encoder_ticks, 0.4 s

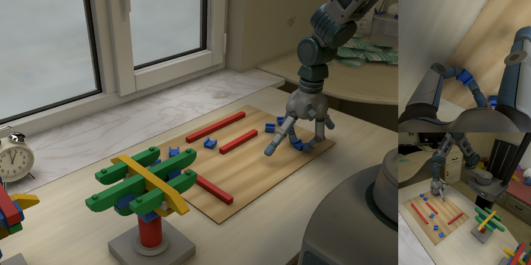R joints 80 -67 34 120 0 26 -5, 414 -236 26, 0 1 -100, 99 -14 0, 25, tips 0 -21 158, 124 0 139, 0 23 158, -124 0 138. Torso joints 590. Base. Camera -33 565 568, 63 -59 -51, -68 -73 1
2961,1282,2435,3414,2044,2343,1995,25,0,-21,158,124,0,139,0,23,158,-124,0,138,590,0,0,2048

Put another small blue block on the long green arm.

2960,1283,2421,3418,2044,2352,1995,10,0,-20,157,119,0,143,0,20,157,-119,0,142,590,0,0,2048
